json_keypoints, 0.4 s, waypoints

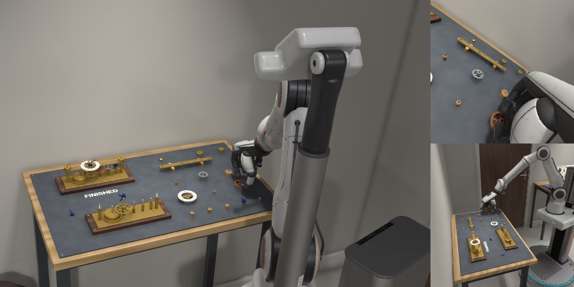R 561 -355 28, 0 1 -100, 94 -35 0, 9, tips 24 45 155, 25 88 156, 9 62 105, -14 57 94, -30 55 84. Base. Camera -537 833 1067, 63 -60 -49, -66 -75 8
{"arm": {"points": [561.6, -355.7, 147.6, 547.7, -349.7, 27.7, 575.1, -359.9, 27.6], "thumb": [24.5, 44.8, 154.7], "index": [25.0, 88.4, 156.1], "middle": [9.2, 62.2, 104.7], "ring": [-14.2, 56.9, 94.0], "little": [-30.3, 55.4, 84.4]}, "base": [0.0, 0.0, 0.000]}

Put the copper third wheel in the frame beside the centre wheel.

{"arm": {"points": [560.8, -356.0, 147.8, 549.0, -350.8, 27.9, 572.5, -359.6, 27.8], "thumb": [24.5, 48.8, 154.7], "index": [25.0, 85.4, 157.1], "middle": [9.2, 62.4, 105.0], "ring": [-13.9, 57.0, 94.3], "little": [-29.3, 55.4, 84.7]}, "base": [-0.1, 0.1, 0.000]}
